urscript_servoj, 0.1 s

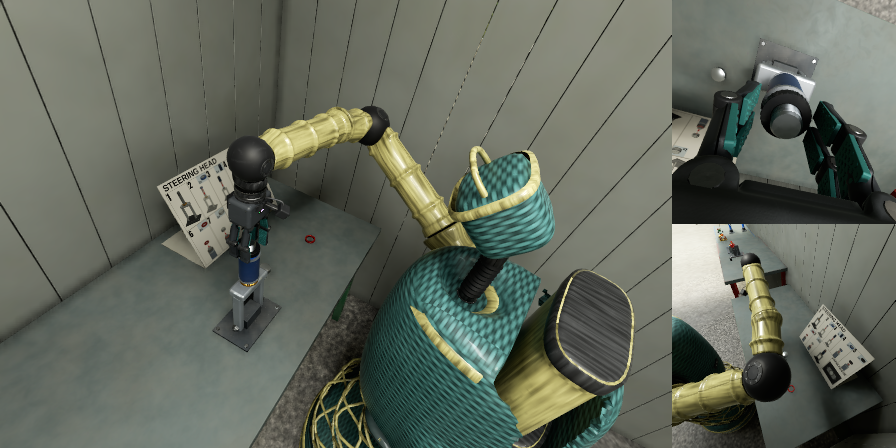R joints 117 7 99 103 119 95 -97, 492 224 319, 0 1 -100, -27 96 1, 57. Torso joints 401. Camera 65 564 887, 40 -65 -65, -74 -64 18
servoj([2.0349, 0.1305, 1.7270, 1.7921, 2.0686, 1.6568, -1.6943])
rq_move(125)
set_torso([0.401])

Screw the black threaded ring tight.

servoj([1.9749, 0.1153, 1.7865, 1.7891, 2.0251, 1.7227, -2.1246])
